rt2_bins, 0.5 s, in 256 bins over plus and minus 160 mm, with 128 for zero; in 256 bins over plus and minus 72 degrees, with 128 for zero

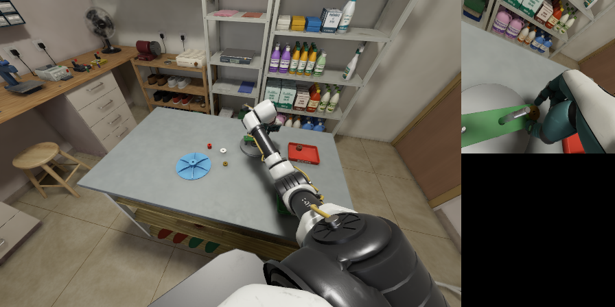R 512 -559 921, -1 -1 -100, 36 -93 0, 17, tips 14 25 125, 15 68 125, 7 45 63, -10 41 57, -22 41 52. Base. Head -33 45. Camera 75 -49 1460, 57 -38 -73, -54 -84 1

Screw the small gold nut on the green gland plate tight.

0 128 128 129 128 128 224 214 129 129 128 128 128 128 128 126 135 128 127 135 129 126 133 128 128 128 128 128
